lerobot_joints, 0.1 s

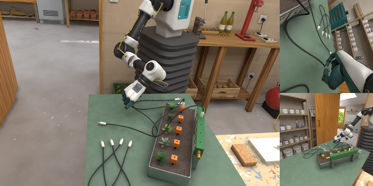R joints -6 33 102 -9 -99 59, 299 -514 48, -37 -16 -92, 42 -91 -1, 1, tips 17 35 106, 20 57 108, 7 44 62, -10 42 56, -22 42 51. Torso joints 436. Base. Camera 1024 -1020 701, -66 52 -54, 57 82 9
{"j1.pos": -6.4, "j2.pos": 33.3, "j3.pos": 101.9, "j4.pos": -9.4, "j5.pos": -99.4, "j6.pos": 58.5, "grip.pos": 1, "thumb_x.pos": 17.5, "thumb_y.pos": 35.0, "thumb_z.pos": 105.7, "index_x.pos": 20.0, "index_y.pos": 57.4, "index_z.pos": 107.9, "middle_x.pos": 6.8, "middle_y.pos": 44.3, "middle_z.pos": 62.2, "ring_x.pos": -10.3, "ring_y.pos": 41.9, "ring_z.pos": 55.6, "little_x.pos": -21.9, "little_y.pos": 41.5, "little_z.pos": 50.7, "t1.pos": 435.7, "forward.pos": 0.0, "left.pos": 0.0, "turn_left.pos": 0.0}

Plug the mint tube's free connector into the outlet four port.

{"j1.pos": -2.9, "j2.pos": 38.1, "j3.pos": 105.1, "j4.pos": 0.8, "j5.pos": -98.0, "j6.pos": 60.7, "grip.pos": 0, "thumb_x.pos": 18.0, "thumb_y.pos": 43.8, "thumb_z.pos": 101.2, "index_x.pos": 19.9, "index_y.pos": 47.5, "index_z.pos": 102.7, "middle_x.pos": 6.8, "middle_y.pos": 44.3, "middle_z.pos": 61.8, "ring_x.pos": -10.2, "ring_y.pos": 43.9, "ring_z.pos": 54.8, "little_x.pos": -21.4, "little_y.pos": 41.5, "little_z.pos": 50.5, "t1.pos": 435.7, "forward.pos": 0.1, "left.pos": 0.0, "turn_left.pos": 0.0}
